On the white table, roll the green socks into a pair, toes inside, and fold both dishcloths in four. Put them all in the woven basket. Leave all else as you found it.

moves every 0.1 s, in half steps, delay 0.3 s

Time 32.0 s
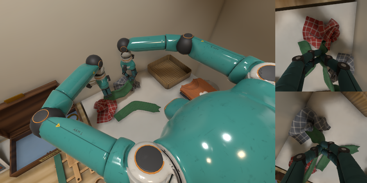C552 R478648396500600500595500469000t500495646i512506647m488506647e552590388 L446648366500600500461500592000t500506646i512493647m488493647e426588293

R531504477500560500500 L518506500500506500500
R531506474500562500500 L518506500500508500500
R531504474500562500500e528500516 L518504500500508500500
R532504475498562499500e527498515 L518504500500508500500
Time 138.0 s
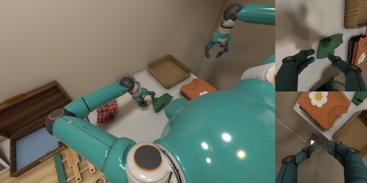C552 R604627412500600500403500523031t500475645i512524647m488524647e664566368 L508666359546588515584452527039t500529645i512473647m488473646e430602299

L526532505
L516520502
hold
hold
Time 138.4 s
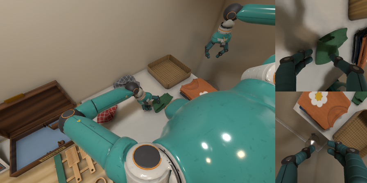C552 R604627412500600500403500523031t500475645i512524647m488524647e664566368 L515676360548587512584450521044t500531645i512470647m488470646e434609303

Li500497501m500498501
Lt500498500i500501501m500501501
Lt500495500i500504501m500504501
hold
Lt500495500i500504500m500504500
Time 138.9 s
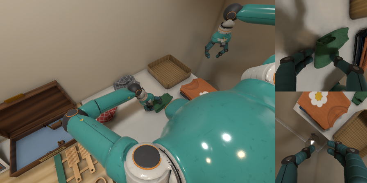C552 R604627412500600500403500523031t500475645i512524647m488524647e664566368 L516677360548587512584451521042t500531645i512472646m488471646e434609304

Lt500495500i500505500m500505500
Li500505500
Lt500495500i500505500m500505500
Lt500495500i500505500m500505500
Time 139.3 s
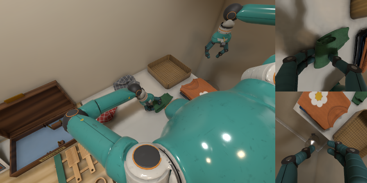C552 R604627412500600500403500523031t500475645i512524647m488524647e664566368 L516678360548587512584450521032t500525645i512477646m488476646e434610304

Li500505500
Lt500495500i500505500m500505500
Lt500495500i500505500m500505500
Lt500495500i500505500m500505500
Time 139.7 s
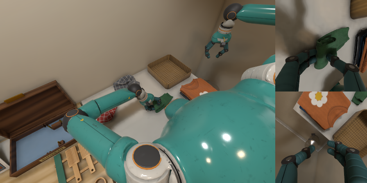C552 R604627412500600500403500523031t500475645i512524647m488524647e664566368 L516678360548587512584450521021t500520645i512483647m488482646e434610303

Lt500495500i500505500m500505500
Lt500495500i500505500m500505500
Lt500494500i500506500m500505500
Lt500494500i500506500m500506500
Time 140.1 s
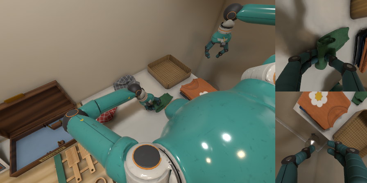C552 R604627412500600500403500523031t500475645i512524647m488524647e664566368 L516678360548587512584450521012t500516646i512487647m488486647e434610303

Lt500493499i500507499m500506499
Lt500498499i500508499m500507499
Li500508499m500508499
Li500503499
Li500502498m500508498
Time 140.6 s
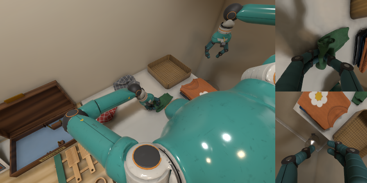C552 R604627412500600500403500523031t500475645i512524647m488524647e664566368 L516678360548587512584450521006t500513647i512491648m488490648e434610303

Lt500493498i500506498m500504498
Lt500489495i500510496m500507496
Lt500485494i500513495m500510495
L502498501t500484494
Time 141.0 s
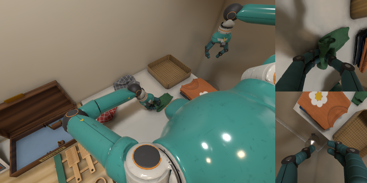C552 R604627412500600500403500523031t500475645i512524647m488524647e664566368 L516678360548587512584450521005t500515647i512494648m488493648e434610303

L506484505496498515500t500485494i500512495
L513464510490494533500
L522452514485490545500e559424590
L526452518482488552500
L531456525481484554500
L536466528481480554500
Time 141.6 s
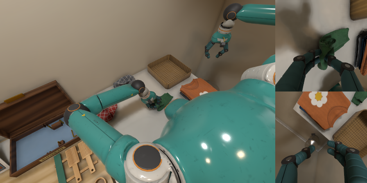C552 R604627412500600500403500523031t500475645i512524647m488524647e664566368 L518673361533594509590465526004t500514647i512494648m488493647e441600315

L538484532478476551500
L541504535476474547500
L540520534478474541500
L534528532481478534500
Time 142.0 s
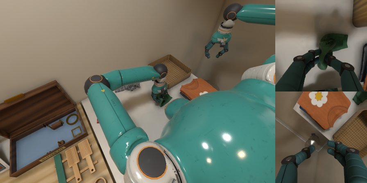C552 R604627412500600500403500523031t500475645i512524647m488524647e664566368 L524664367493600497591507541003t500514646i512493648m488493647e468588335

L529532528483480528500
L524532521486484522500
L519532518490490515500
L515528517493492512500
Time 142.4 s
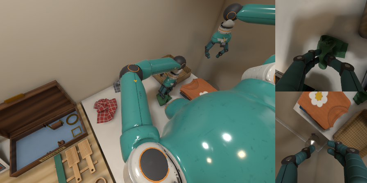C552 R604627412500600500403500523031t500475645i512524647m488524647e664566368 L531669373468592476575540553003t500513646i512493648m488493648e498594342

L508516509497496508500
hold
hold
hold
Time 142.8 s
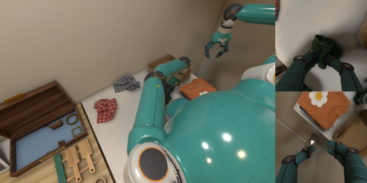C552 R604627412500600500403500523031t500475645i512524647m488524647e664566368 L536675376460585465565553554002t500513646i512493648m488493648e516603339

hold
hold
hold
hold
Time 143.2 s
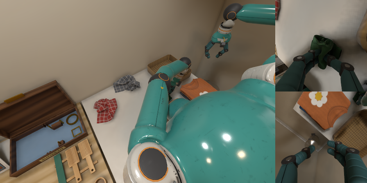C552 R604627412500600500403500523031t500475645i512524647m488524647e664566368 L535675376459585466565553554002t500513646i512493648m488493648e516603339

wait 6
Rt500492500i500508500m500508500 Lt500489495i500511495m500509496
Rt500484500i500516500m500516500 Lt500496498i500501497m500500498
Rt500476500i500524500m500523500 Lt500506499i500490498m500490499
Rt500473500i500527500m500527500 Lt500510500i500486498m500486499
Rt500478500i500523500m500523500 Lt500511500i500486499m500486499
Rm500515499 Lt500509500
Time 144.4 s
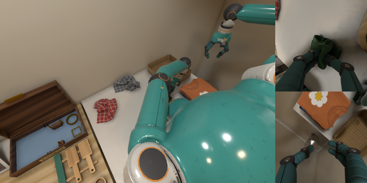C552 R604627412500600500403500523050t500466645i512533647m488533647e664566368 L535675376459585466565553555004t500513646i512492648m488492647e516603339

Lt500504500i500496500m500496500
Lt500502500
Rt500499500
Lt500495499i500503499m500503499
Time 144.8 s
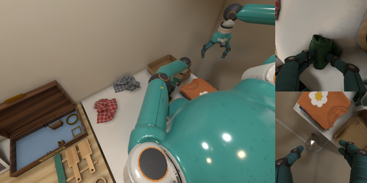C552 R604627412500600500403500523099t500441646i512558647m488558647e664566368 L535675376459585466565553555029t500524645i512478646m488478646e516603339

Lt500491497i500506498m500506498
Lt500489497i500508498m500508498
L506494505t500493498m500506499
L518478516501500498500t500498500i500503500m500502500
L519468518504500495500t500501501i500501501m500500501e515496497
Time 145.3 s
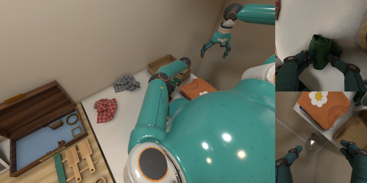C552 R604627412500600500403500523102t500440646i512559647m488559646e664566368 L535675376459585466565553555021t500519644i512481645m488481645e516603339

L508466506507500491500t500502502i500499501m500499501e452482513
L496468499514500485500t500502501m500499501
L491466495515500484500t500502501
L492462494514500483500i500499501
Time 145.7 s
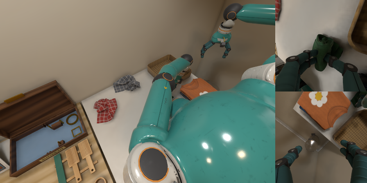C552 R604627412500600500403500523102t500440646i512559647m488559646e664566368 L539670379462587468566550556014t500516643i512484645m488484645e515601340

L484462488514500478500t500506501i500494501m500495501
L469462478518504474500
L459460471519506472500
L449460465519510472500
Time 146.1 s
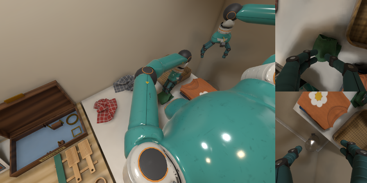C552 R604627412500600500403500523102t500440646i512559647m488559646e664566368 L537662378473594479572534560017t500518645i512483646m488483646e494593342

L429462457518518474500
L410468452513528477500
L401478455504538488500
R483502492500494500500 L397486460500544497500
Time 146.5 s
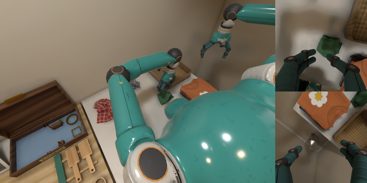C552 R604627412500600500403500523102t500440646i512559647m488559646e664566368 L527653372493600495581509558027t500523645i512478647m488479647e464588333

R453510476500484500500 L397490463498548499500
R426516462500476500500 L394494463497548500500
R412516454500470500500 L393496465499548502500
R407516450499468502500 L393494465500548500500
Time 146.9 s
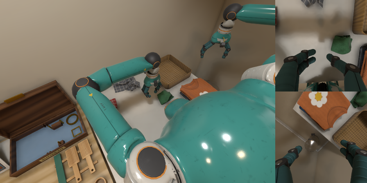C552 R601627410500600500402500519102t500440646i512559647m488559646e662564370 L505649363500600501595500532027t500523645i512478647m488478647e442586317

R404520448499468502500 L393492465500548500500
R402520446499466502500e415460550 L395494466499548502500
R402518446499466502500e405460547 L398500468499548502500
R401518448499466502500e396466545 L401510471502552501500
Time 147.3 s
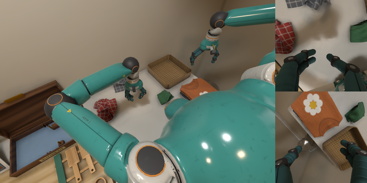C552 R582631400500600500400500497102t500440646i512559647m488559646e649557380 L482647355500600501600500496027t500523645i512478647m488478647e428585298

R401520448499466502500e388472539 L406524474503564502500
R404520448499468502500 L412538479503574502500
R404518448499468502500 L416548485505580504500e489512449
R407520450500468503500 L417552489506582505500e496508454
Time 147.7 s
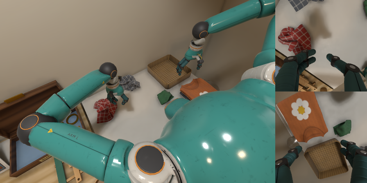C552 R560635388501600500404501471102t500440646i512559647m488559646e626549390 L459648348500600501591501458027t500523645i512478647m488478647e422584281

R416532455499468502500 L423558488506584505500
R434550464499474502500 L430558489506578505500
R459570478 L436550491506566505500
R482580491 L452534493505548504500
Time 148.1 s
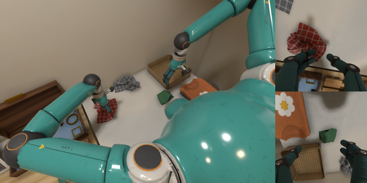C552 R540640377500600501414501449102t500440646i512559647m488559646e600547394 L440659345499600505551505414027t500523645i512478647m488478647e420587271

R495582496499500502500 L477516497
R501566498 L496504499500506500500
R502532501
hold
